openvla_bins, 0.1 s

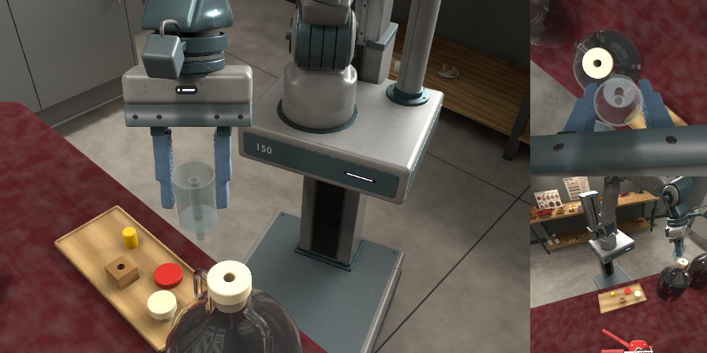R -68 17 525, 0 94 35, -100 0 -1, 41. Camera 754, 0 -76 -65

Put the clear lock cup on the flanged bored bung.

135 134 123 127 125 126 76
